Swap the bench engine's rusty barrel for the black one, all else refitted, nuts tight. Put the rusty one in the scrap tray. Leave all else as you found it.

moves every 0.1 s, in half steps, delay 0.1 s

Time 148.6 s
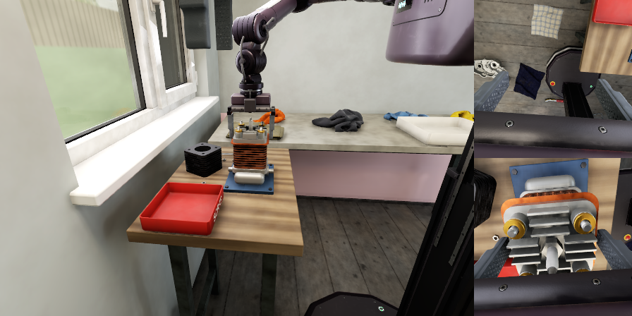C523 R509558429500600500599500487109e550455480 L494497323500600500514500599110e541416267

R502498500500500500460
R502498500500500500490
R502498500500500500490
R502498500500500500490
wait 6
R502480500
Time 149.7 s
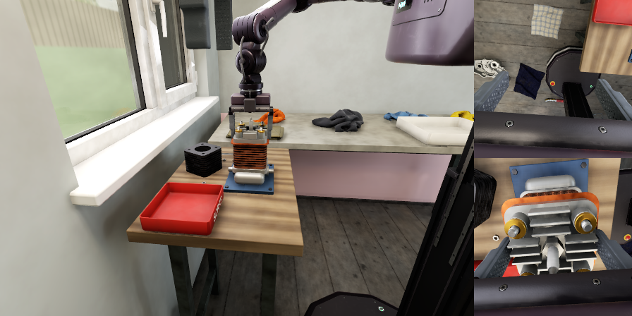C523 R509558429500600500599500487100e550455480 L494497323500600500514500599110e541416266

R502462500
R502448498
R504442499
R502438500
R504442501e508472501
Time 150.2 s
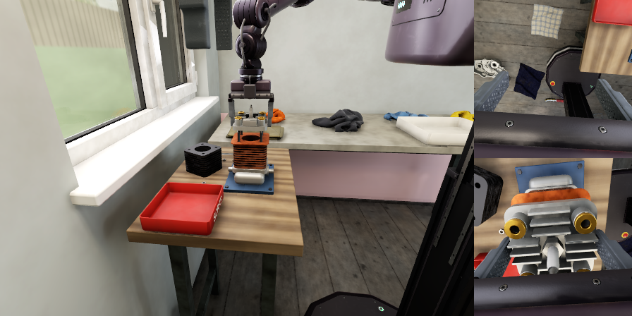C523 R509545429500600500599500487100e553450482 L494497323500600500514500599110e542416266

R508450513e517468507
R513458530e529468514
R519476546e538480522
R525492553e545498529
R525506557e545510529
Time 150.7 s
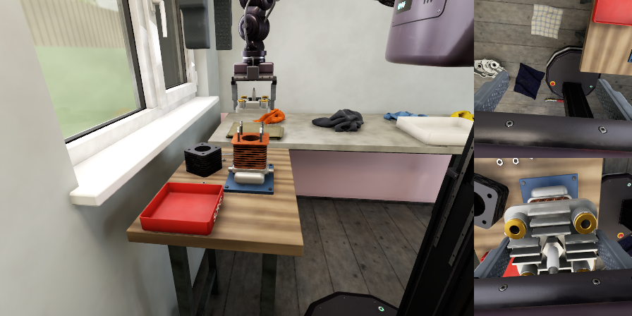C523 R513538438500600500599500487100e562444487 L494497323500600500514500599110e542416266

R523514555e540514524
R522520551e535514519
R522524549
R521526545
R521530543
